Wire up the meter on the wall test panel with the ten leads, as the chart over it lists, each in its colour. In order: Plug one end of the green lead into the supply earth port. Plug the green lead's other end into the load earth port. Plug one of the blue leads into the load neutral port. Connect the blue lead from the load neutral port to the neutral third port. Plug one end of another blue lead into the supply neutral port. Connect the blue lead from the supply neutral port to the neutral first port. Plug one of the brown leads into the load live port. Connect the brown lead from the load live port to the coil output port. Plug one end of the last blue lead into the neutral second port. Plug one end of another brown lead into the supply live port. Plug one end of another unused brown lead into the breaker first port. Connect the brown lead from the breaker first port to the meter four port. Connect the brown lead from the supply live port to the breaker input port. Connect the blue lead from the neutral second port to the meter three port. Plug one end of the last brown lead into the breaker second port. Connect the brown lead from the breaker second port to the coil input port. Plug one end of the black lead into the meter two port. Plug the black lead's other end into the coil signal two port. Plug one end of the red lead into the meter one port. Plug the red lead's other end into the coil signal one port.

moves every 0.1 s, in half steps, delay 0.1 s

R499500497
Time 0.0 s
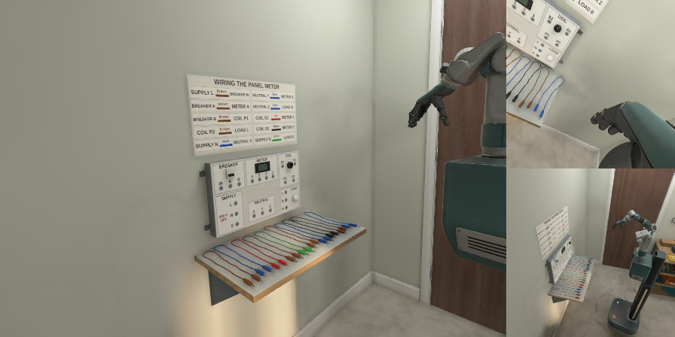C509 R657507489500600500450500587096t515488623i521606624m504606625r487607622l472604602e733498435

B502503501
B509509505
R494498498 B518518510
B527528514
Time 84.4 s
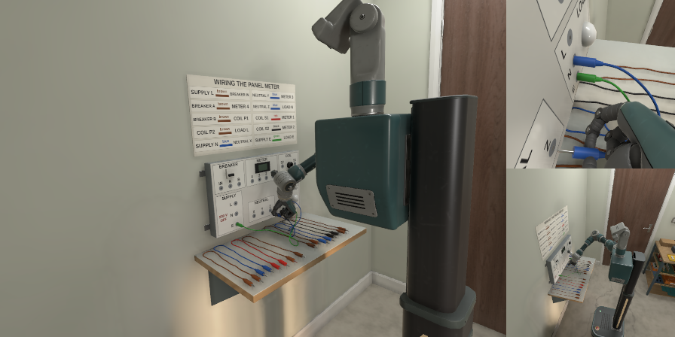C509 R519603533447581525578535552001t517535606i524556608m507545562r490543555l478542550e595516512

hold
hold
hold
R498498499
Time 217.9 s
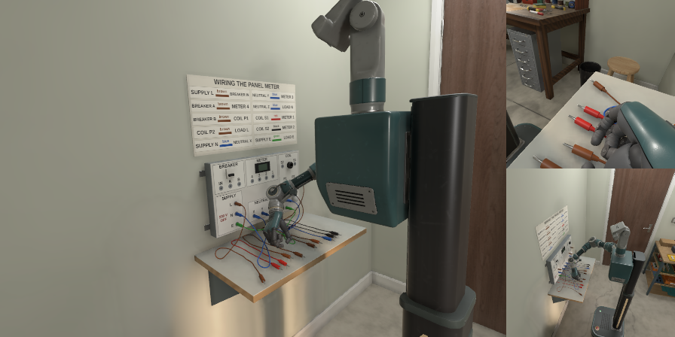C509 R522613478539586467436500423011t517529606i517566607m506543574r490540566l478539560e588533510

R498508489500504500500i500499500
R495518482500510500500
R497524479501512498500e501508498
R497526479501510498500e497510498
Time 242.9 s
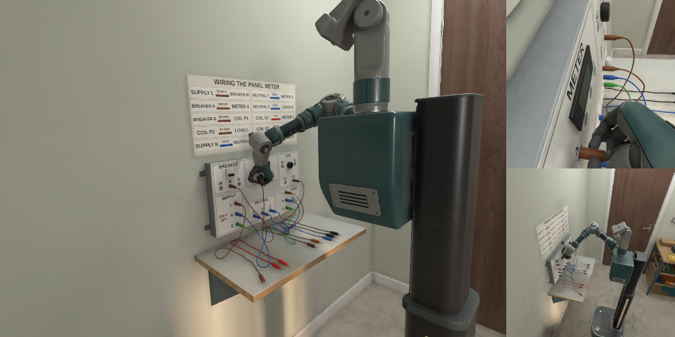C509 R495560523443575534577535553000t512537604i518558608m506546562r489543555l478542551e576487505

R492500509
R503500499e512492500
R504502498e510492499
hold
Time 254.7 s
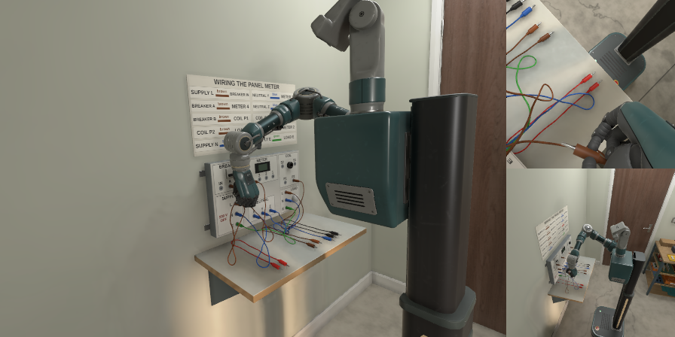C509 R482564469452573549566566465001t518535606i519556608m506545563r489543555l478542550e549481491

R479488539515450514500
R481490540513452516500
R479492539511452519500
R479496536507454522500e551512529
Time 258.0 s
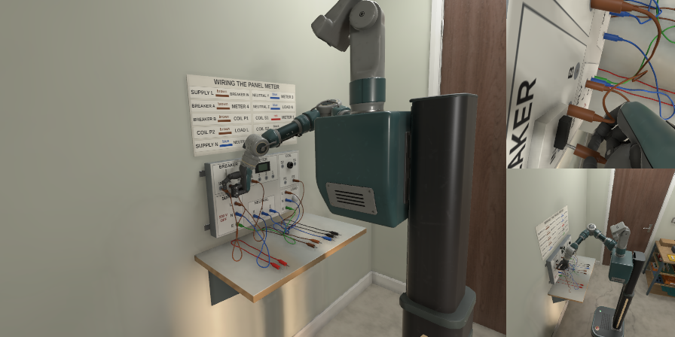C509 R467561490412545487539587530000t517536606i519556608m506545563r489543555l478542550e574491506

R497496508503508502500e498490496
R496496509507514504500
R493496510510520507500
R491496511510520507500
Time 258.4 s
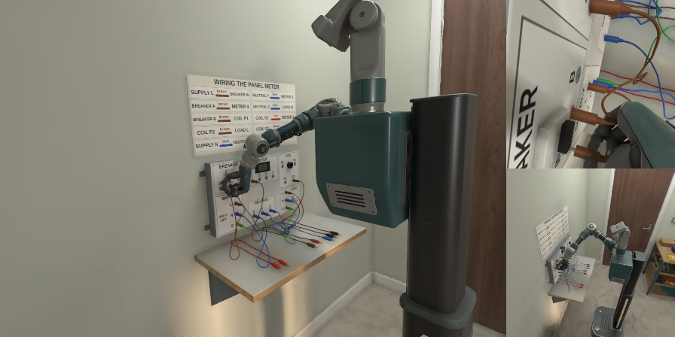C509 R466560492410543492539587530000t516536606i519556609m506545563r489543555l478542550e573490505

R487494513507514504500
R487494513t505524483i506476481
R487494513
R486492515
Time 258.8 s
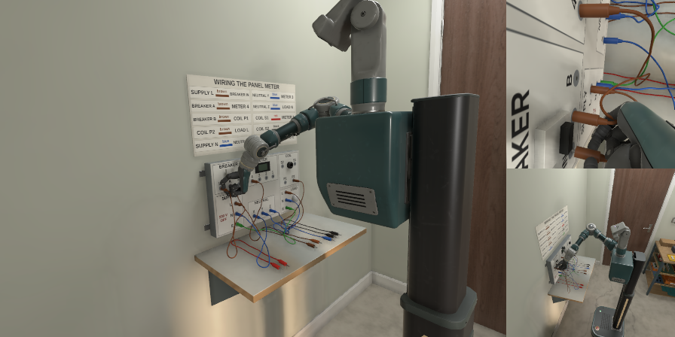C509 R465560494408540503539587529000t515536606i518557609m506545563r489543555l478542550e570489504

R482492517
R481492518
R481494518
R478494522
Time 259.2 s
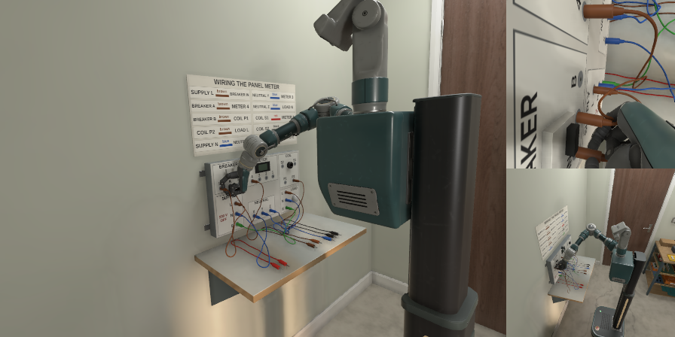C509 R464560495409540503539587529000t515536606i518557609m506545563r489543555l478542550e570490504

R477494523
R476494525
hold
R482496517t507523485
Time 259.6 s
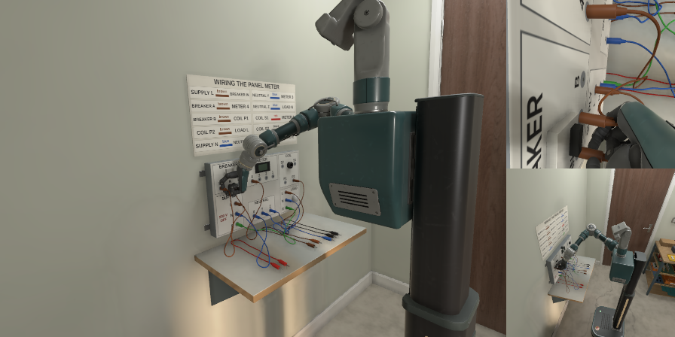C509 R464559495409540503539587529000t513537605i518558609m506545563r489543555l478542550e569490504

R494500506
R499502497
R499502497
hold
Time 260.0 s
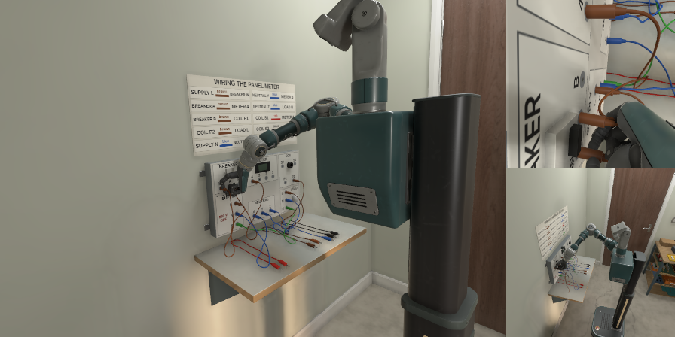C509 R464560495408539504539587529000t514536605i518557609m506545563r489543555l478542550e570490505

hold
R502502494
R508502488
R512500482e504490498
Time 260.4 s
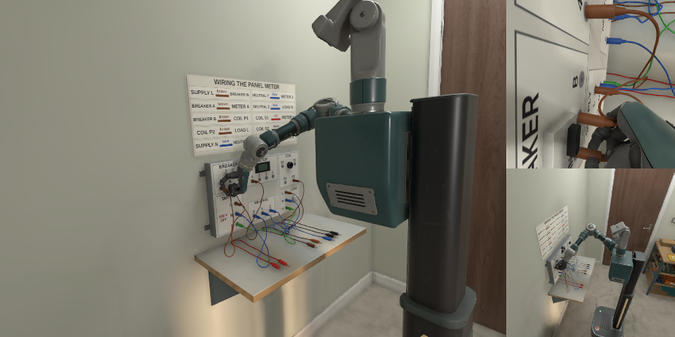C509 R464560495408540504539587530000t515536606i518557609m506545563r489543555l478542550e570490505

R518500476
R521500471
R523500469
R516498475
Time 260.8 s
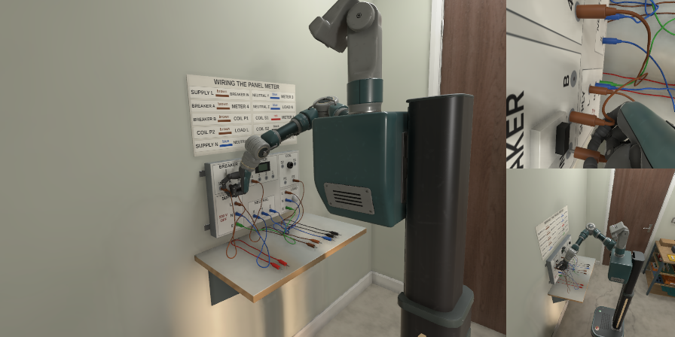C509 R466560492408540503539587530000t515535607i518556609m506545563r489543555l478542550e571488505

R505498492t506523485i506477482
Rt505519488i504480486m500500499
Rt504515492i503484490m500500498r500501499l500501499
Rt504513494i503486492m500500499
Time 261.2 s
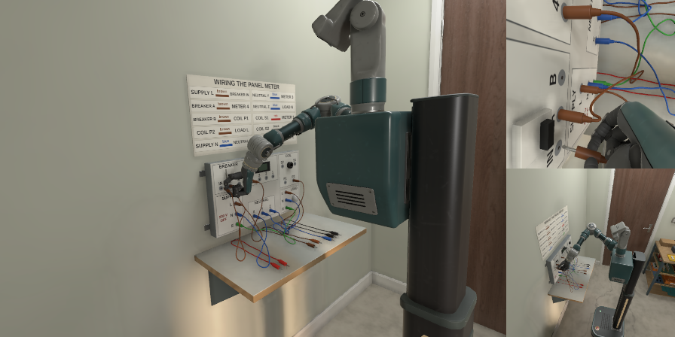C509 R468560491408540504539587530000t515535606i519556609m506545562r489543555l478542550e572488504

Rl501500500
Rt504513493m500500501r500500501l501499501
hold
hold
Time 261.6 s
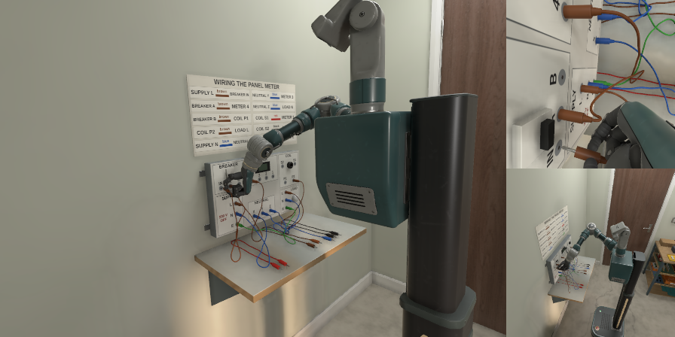C509 R468560491408540504539587530001t515535607i518556610m506545562r490544555l478542550e572488504

hold
R498498496498498499500
R496498495495494497500
R496500495496492495500
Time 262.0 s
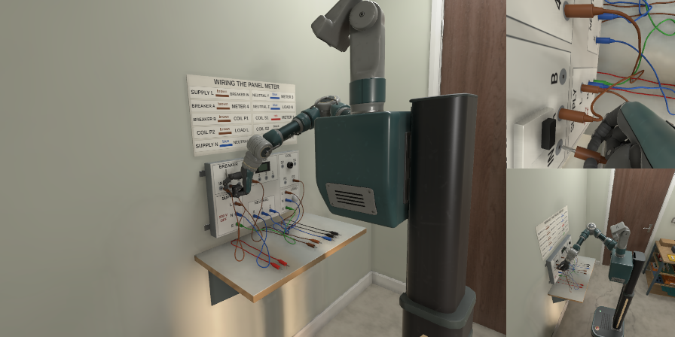C509 R468560490409541502539587529001t515535607i518556610m506545562r490544556l478542551e572488504

R498500496496494495500
R498500496497496498500
hold
hold
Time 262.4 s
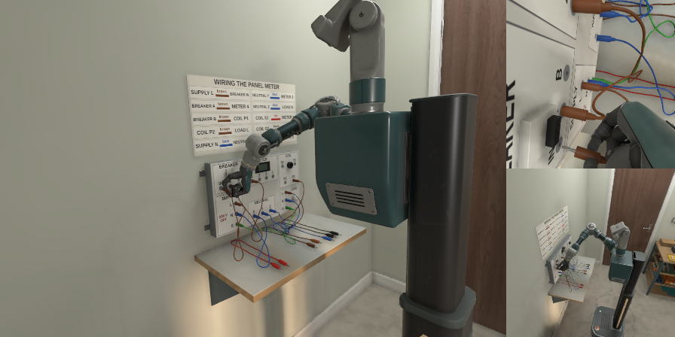C509 R467560490410543497540587529001t515535607i518556610m506545562r490544556l478542551e572488505

hold
hold
hold
R501500498
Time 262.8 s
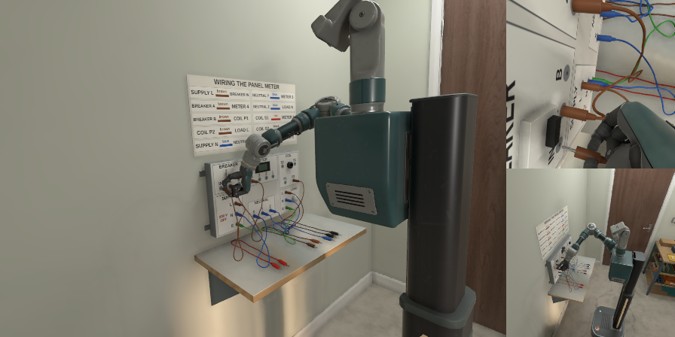C509 R467560490410543497540587529001t515535607i518556610m506545562r490544556l478542551e572489505

hold
hold
R499500497
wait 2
R499500497
R498500499
R496500502
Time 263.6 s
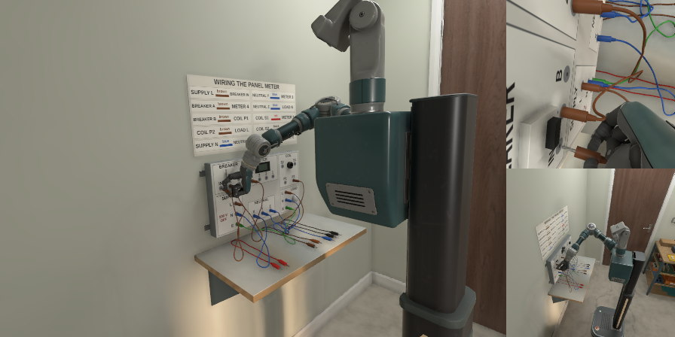C509 R467560490410543497540587529001t515535607i518556610m506545562r490544556l478542551e572489505

R495498504
R497498505
R498498503
R501496503500502500500
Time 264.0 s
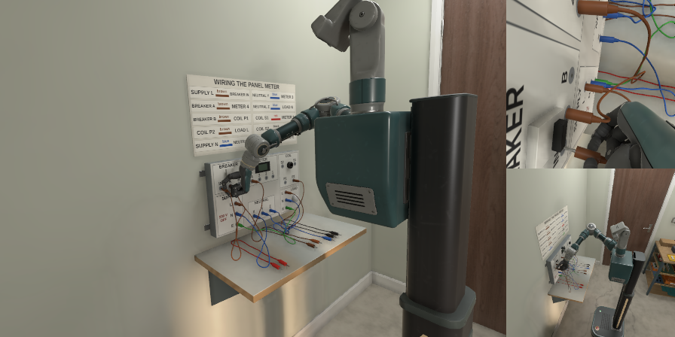C509 R466560492410543497540587529001t515535607i518556610m506545562r490544556l478542551e572489505

R501496503
R501498503502502501500
Rt503515492i503485490
Rt504517491i504483489r500499500
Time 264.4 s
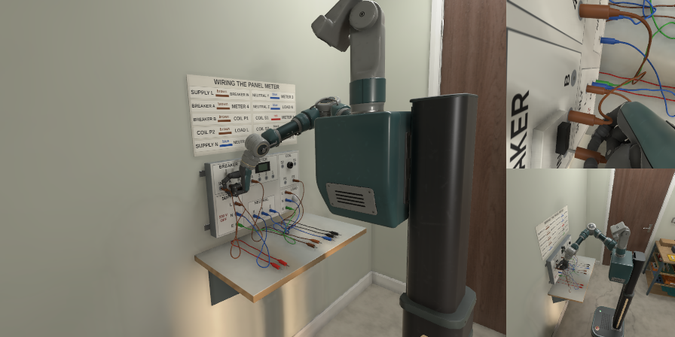C509 R466560493409542498540587529001t515535607i518556610m506545562r490544556l478542551e572489505

Rt504519489i504481487
Rt505521487i504479484
Rt506523485i506477482
R497498501500502500500t506525483i506475480
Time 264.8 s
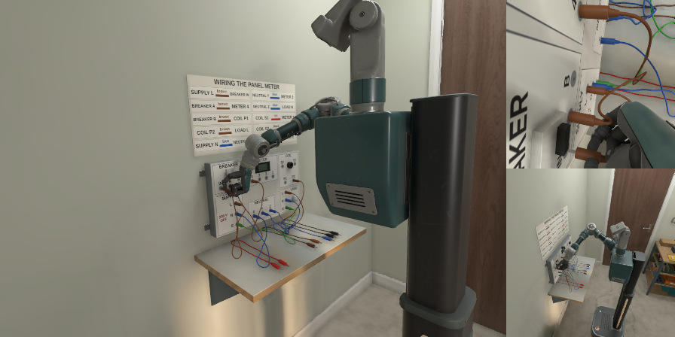C509 R466560493409542499540587528001t515535606i519556610m506546562r490543556l478542551e572489505

R492498504502508501500
R490498508503510502500
R489496509
R490494512502504501500
